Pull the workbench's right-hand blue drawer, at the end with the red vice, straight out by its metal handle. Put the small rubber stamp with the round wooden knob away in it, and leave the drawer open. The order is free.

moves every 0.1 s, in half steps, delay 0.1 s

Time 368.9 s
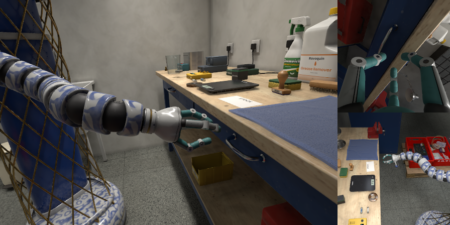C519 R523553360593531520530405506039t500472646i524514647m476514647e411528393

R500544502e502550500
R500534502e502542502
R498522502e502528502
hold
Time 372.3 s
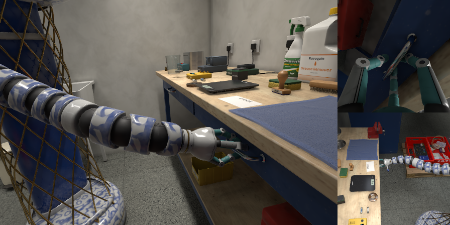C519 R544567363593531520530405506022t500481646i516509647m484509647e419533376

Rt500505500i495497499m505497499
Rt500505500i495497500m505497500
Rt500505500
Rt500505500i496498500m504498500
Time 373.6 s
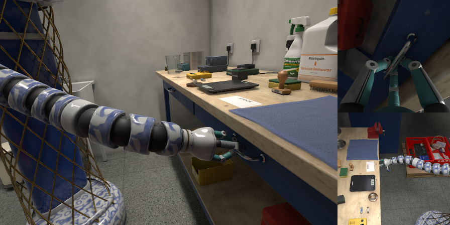C519 R544567363593531520530405506000t500493647i506504647m494504647e418533377

R465498495t500520487i474485480m526485480
R452498491t500530479i465478465m536479465
R433498486t500530477i464478463m536478463
R414498483t500529478
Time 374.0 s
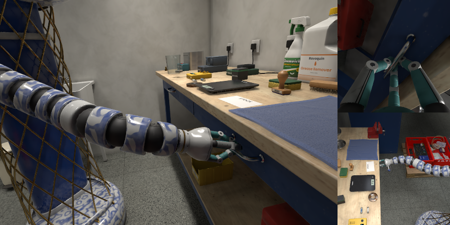C519 R540567363593531520530405506000t500494647i505505647m495504647e416535382

R396498479i465478464
R385498477e454520558
R377500474e451516550
R369498473
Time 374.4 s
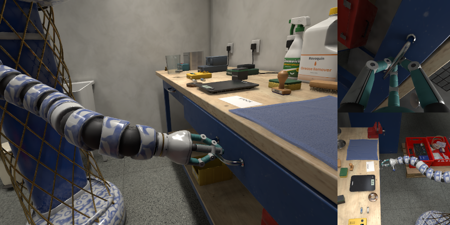C519 R524567359593531520530405507000t500494646i505504647m495503647e409539392

R366500472
R366498472
R366498472
R367498474
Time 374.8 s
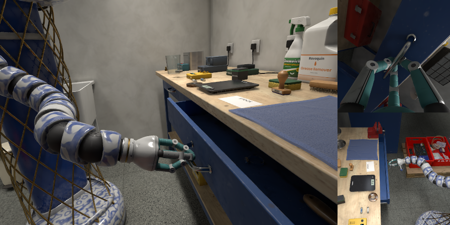C519 R503567355593531519530405506000t500494646i504504647m495503647e400542397

R367498474m535479465
R369498473
R377498476e453510495
R387498477
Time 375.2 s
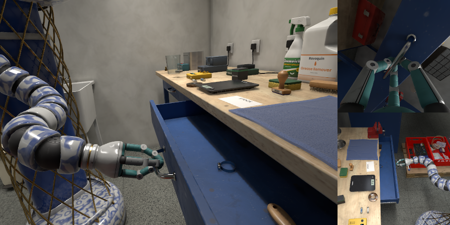C519 R483567351593531519530405506000t500494646i505504647m495503647e391544399

R404498480
R419498484
R435498488
R452498491
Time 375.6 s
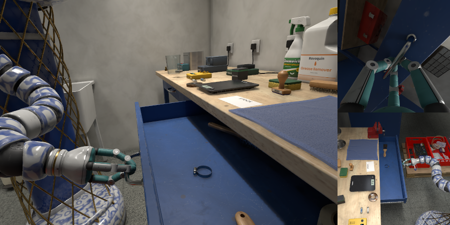C519 R467567347593531519530405506000t500494646i505504647m495503647e386545398

R471498494
hold
hold
hold
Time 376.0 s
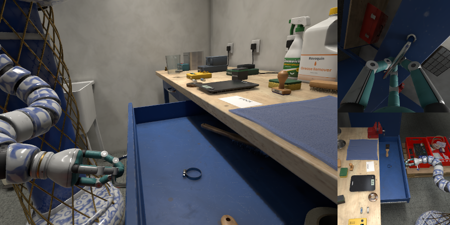C519 R463567346593531520530405507000t500494646i505504647m495503647e384546397

hold
R496498501t500524482i470481470m531482470
R494498499t500502494i491493489m510494489
R492498499t500482500i519509499m482510499
R488498498t500469501i527515500m473515500
R477498495i528515502m472516502e485510494
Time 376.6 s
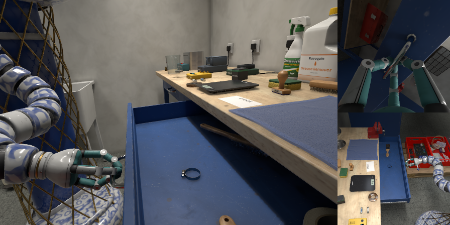C519 R462567346593531520530405506024t500479646i516510645m484510645e384546397

R465498493t500482501i520511501m481511501e470520490
R450498491i508504500m492504500e455530487
R440498489e447534484
R447484486502498500500e450526475
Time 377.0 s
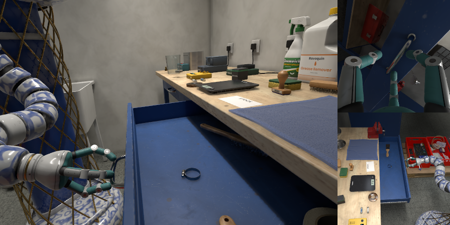C519 R455567344593531519530405507063t500461647i534520646m466520646e378550395

R463466483506498501500e460516464
R486440486509496503500e473504454
R505420493511494506500e482494446
R526400512514494510500e489486451
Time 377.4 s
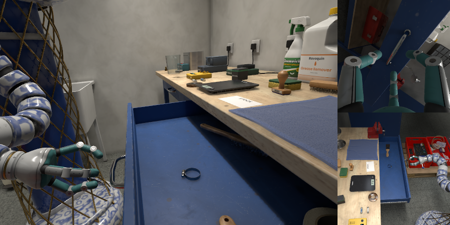C519 R451560342592532522532405503063t500461647i534520646m466519646e373551389

R544390534516496514500e494482458
R558388552516500514500e499480468
R568390560516504514500e505478467
R579400567516506514500e509476466
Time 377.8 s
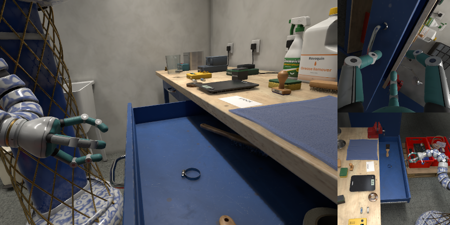C519 R459543348589537526540408495063t500461647i534520646m466519646e372548382

R585406570514510514500e514474459
R594414573514512512500e521470452
R602420573516514512500e530464445
R608428575518514509500e545458453
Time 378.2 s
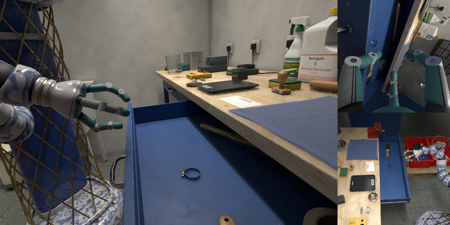C519 R473529359587543524547413486063t500461647i534520646m466519646e376543375

R614432574518516509500e571452477
R616438571516518510500
R620444571517522507500
R622448568517524507500
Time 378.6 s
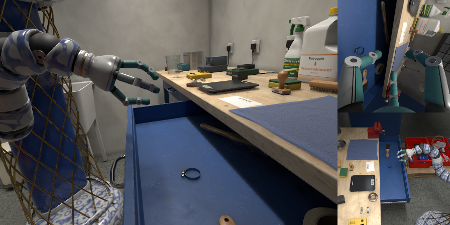C519 R492519370586546520550418473063t500461647i534520646m466519646e389535373

R623452566517524507500
R625460566519526507500
R629462563519526505500
R629466563521528505500
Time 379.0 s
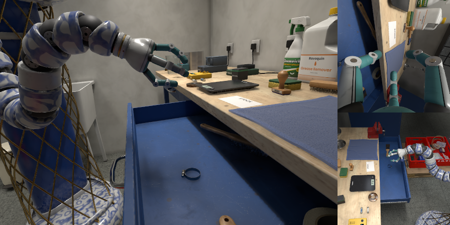C519 R512512380587548513549423458063t500461647i534520646m466519646e408527382

R629470563521528505500
R631474561523530505500
R633478561523532505500
R635480560525532506500
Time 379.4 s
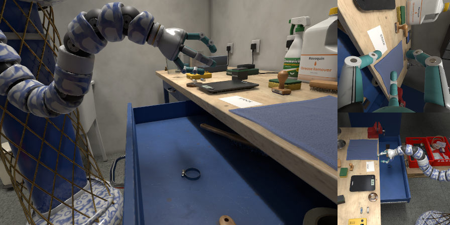C519 R534507390587549506543431442063t500461647i534520646m466519646e426519394

R635488560528534508500
R634494558529534508500
R632498559529534508500
R624508558530530512500
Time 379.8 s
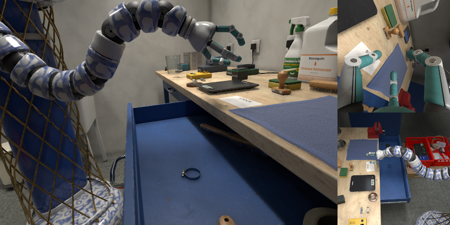C519 R556505399585552498533444424063t500461647i534520646m466519646e443508407

R614520558529526518500
R598526548525520516500
R582538536518512513500
R564542519509506509500
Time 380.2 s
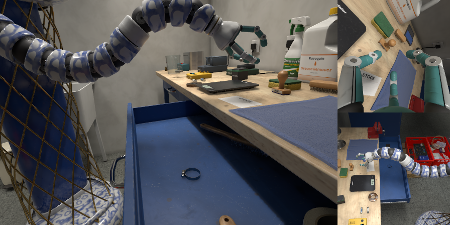C519 R573509407580560496527458413063t500461647i534520646m466519646e457496413

R550538507
R530532499
hold
hold
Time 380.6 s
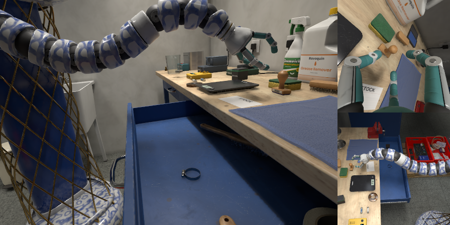C519 R580514407579562496527460412063t500461647i534520646m466519646e462492413

hold
R498500500
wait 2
R500500502t500502500i499500500m501500500
R510508500t500505500i496498500m504498500
R522516501t500505500
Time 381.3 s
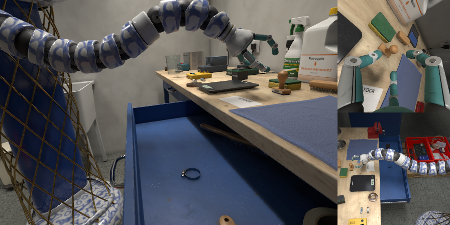C519 R580514407579562497527460412062t500462647i534520646m466519646e462492413

R538528500t500504500i496498500m504498500
R551536500t500504499i497498499m504498499
R555540500t500512497i486492496m514492496
R550540498t500504499i496497499m504498499
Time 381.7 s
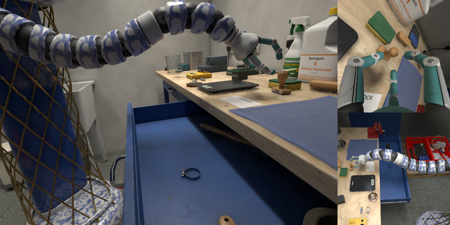C519 R587519407579562497527460412050t500468646i529517646m471517646e467488411

R540528500t500497501i502501501m498501501
R530522499
hold
Rm498501501
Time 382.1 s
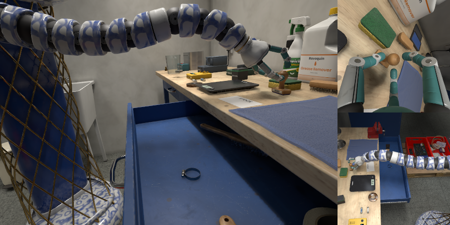C519 R594524407579562496527460412048t500468647i528516646m473516646e472481410

R500502502
hold
hold
hold
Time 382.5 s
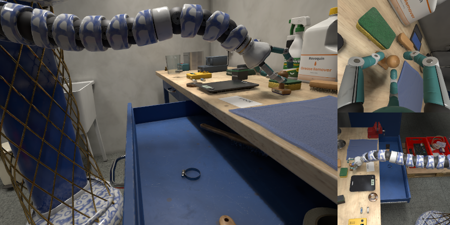C519 R594525407579562497527460412050t500467647i529517646m471517647e472481410

R500500502t500512500i490495500m510494500
hold
Rt500513500i490494500m511494500
R500500502t500506500i491495500m505497500
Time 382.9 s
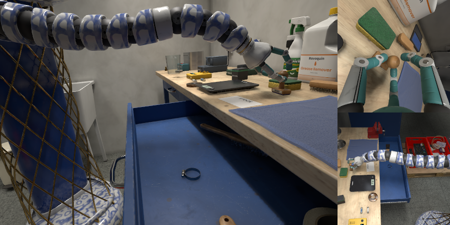C519 R595525407579562497527460412030t500478647i520512646m480512647e472480410

Rt500500499i496497500m500500499
Rt500504498i497498498m505496497
Rt500508496i494496496m510494495
R498496502t500507498i496497497m508495497
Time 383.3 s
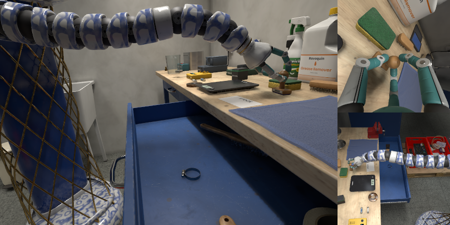C519 R595525407579562497527460412027t500479647i519511646m480512647e472480410

R496488503i495497498
R492476501
R490462502
R486450502
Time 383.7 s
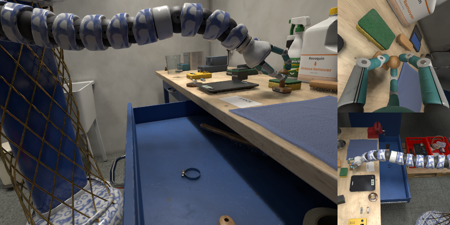C519 R594522407579562497527460412027t500480647i519511646m481512647e472481411

R484440502i494497497m507494497
R484440502
R490452502
R494472501t500507497m508495497
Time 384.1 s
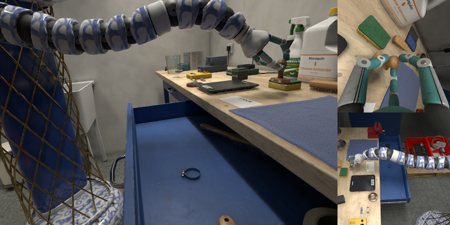C519 R592514407579562497527460412027t500479647i518511646m480511647e470480411

hold
R498494500
Ri494496497m509494496
hold
hold
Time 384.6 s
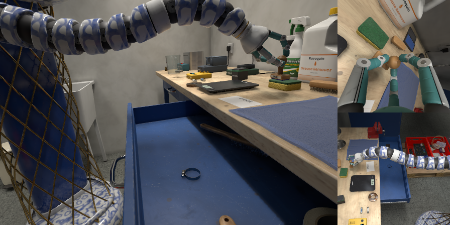C519 R592512407579562497527460412027t500480647i518511646m480512647e470480411

R485488492t500507497i493496497m509493496
R471480480500500502500
R448468463501500504500
R432464452501500506500
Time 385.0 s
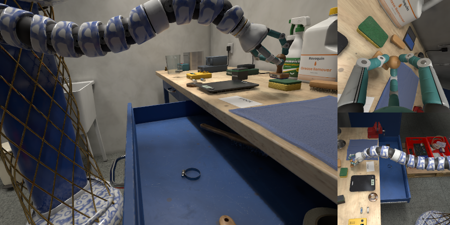C519 R588510405578562497528461412027t500480647i518511646m480511647e468482409

R415466444501500506500
R402468442501498506500
R390476442
R380486439
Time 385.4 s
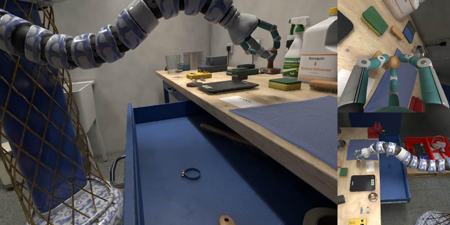C519 R574505395576564497529462412027t500480647i518511646m480511647e460489404

R372492443500500500500
R366504445
R365514450497502496500e413576485
R364528456e407580490
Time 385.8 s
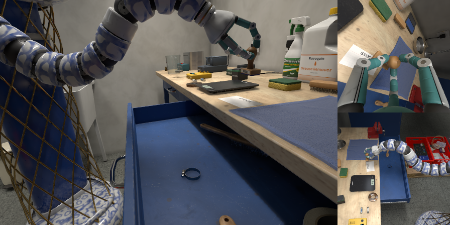C519 R553504386577564497529461412027t500480647i518511646m480511647e447500400

R366542460497502496500e402586495
R370558467497500496500
R378576472
R389586478
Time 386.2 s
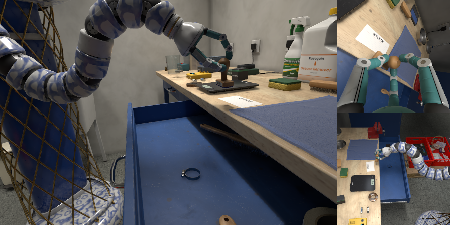C519 R532512380579561496527459413027t500480647i518511646m480511647e431514399

R405604486
R422616492500502502500
R445624496
R464626501502500502500
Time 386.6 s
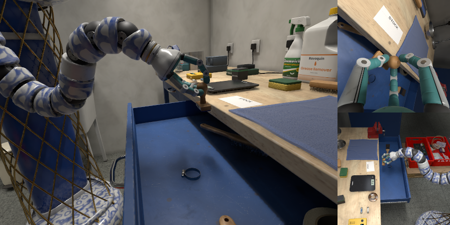C519 R519530378579561496527459413027t500480647i518511646m480511647e416529400

R481620505
R489614506
R495602507
R499588504
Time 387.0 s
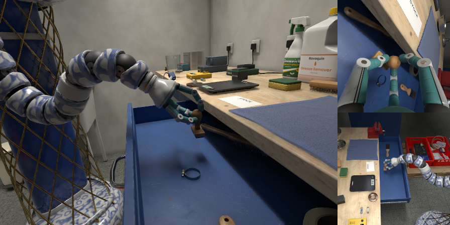C519 R516549378578562497528460412027t500480647i518511646m480511647e408539402

R498572502e474538500
R498562502e477532497
R498552502
R498542502
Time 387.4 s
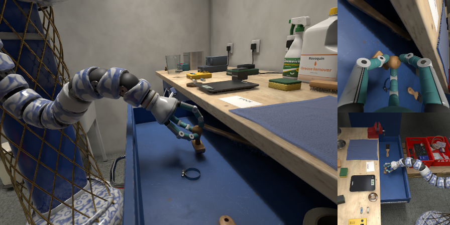C519 R516560378579562497527460412027t500480647i518511646m480511647e405544402

R498528502
hold
hold
hold
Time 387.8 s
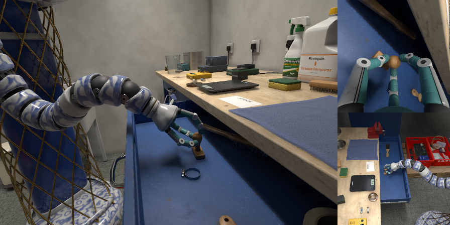C519 R516563378578562497528460412027t500480647i518511646m481511647e404546402

Rt500504499i497498499m505497498
R498498502t500499500i499500500m501500500
R496496501t500498500i502501500m498501500
R492494501t500496500i503502500m496502500
R484486502t500489500i509505500m491505500
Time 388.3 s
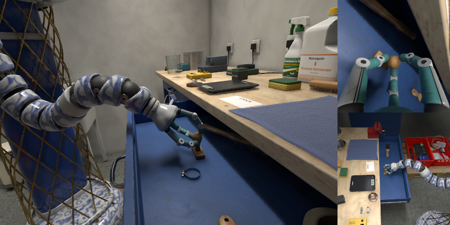C519 R516563378578562497528460412031t500477647i520512646m479513647e403546402

R472476504t500479499i518510500m483509499
R458456504i515508500
R448436506m491505499
R458408504t500497500
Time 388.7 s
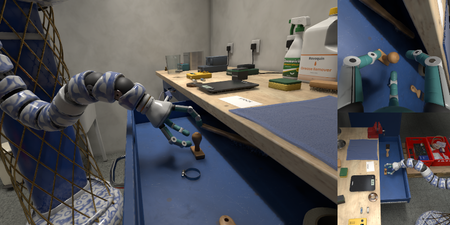C519 R510558379578562497528460412068t500457646i536521646m464521646e400545403

R474388504m499501500
R490382503
R502380502
R504398501
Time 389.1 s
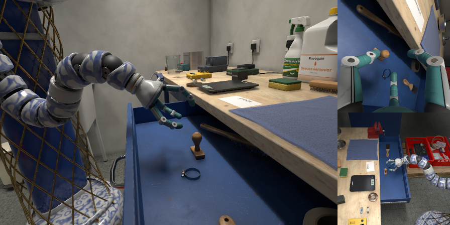C519 R507540379579562497527460412070t500457646i537521646m463522646e404537403

R504418501
R503448504
hold
hold
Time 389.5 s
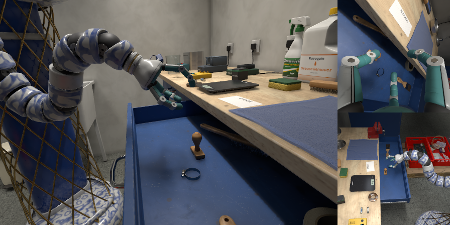C519 R508530379579562497527460412070t500457646i537521646m463522646e409531402

R500496502
hold
hold
hold
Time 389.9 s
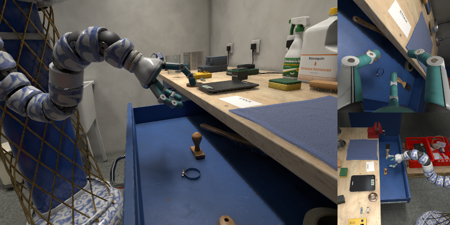C519 R508529379578562497528460412070t500457646i537521646m463522646e409531402

hold
hold
hold
hold
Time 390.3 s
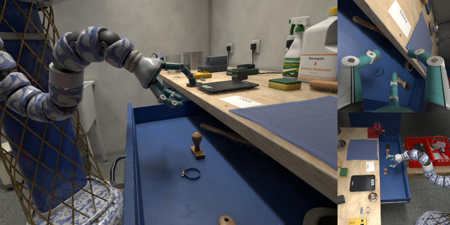C519 R508529379578562497528460412070t500457646i537521646m463522646e409531402

done
